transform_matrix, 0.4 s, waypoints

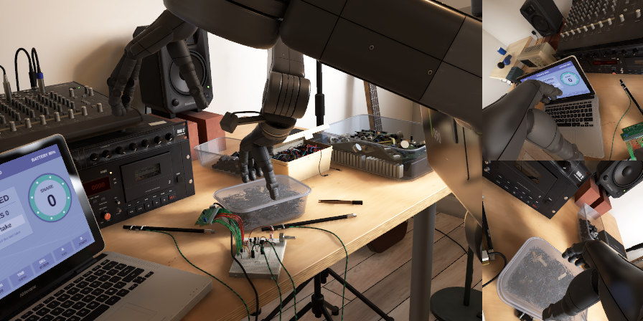R 375 -252 71, -5 -4 -100, 52 -86 1, 92, tips 15 -6 124, 21 100 125, 4 100 125, -13 100 121, -27 97 106. L 501 -52 286, 0 0 -100, -100 0 0, 96, tips 15 12 123, 21 -106 124, 4 -106 125, -13 -107 122, -28 -104 102. Camera 324 667 442, 9 -94 -33, -100 -7 -7
right matrix: 0.855 0.515 -0.052 0.375 0.514 -0.857 -0.044 -0.252 -0.067 0.011 -0.998 0.071; gripper: 0.092; thumb: 0.015 -0.006 0.124; index: 0.021 0.100 0.125; middle: 0.004 0.100 0.125; ring: -0.013 0.100 0.121; little: -0.027 0.097 0.106
left matrix: 0.001 -1.000 -0.001 0.501 -1.000 -0.001 0.002 -0.052 -0.002 0.001 -1.000 0.286; gripper: 0.096; thumb: 0.015 0.012 0.123; index: 0.021 -0.106 0.124; middle: 0.004 -0.106 0.125; ring: -0.013 -0.107 0.122; little: -0.028 -0.104 0.102

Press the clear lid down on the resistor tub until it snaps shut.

right matrix: 0.855 0.515 -0.055 0.374 0.514 -0.857 -0.043 -0.251 -0.069 0.009 -0.998 0.058; gripper: 0.091; thumb: 0.015 -0.007 0.124; index: 0.021 0.099 0.126; middle: 0.004 0.100 0.126; little: -0.028 0.100 0.104
left matrix: 0.001 -1.000 0.000 0.501 -1.000 -0.001 0.002 -0.051 -0.002 0.000 -1.000 0.286
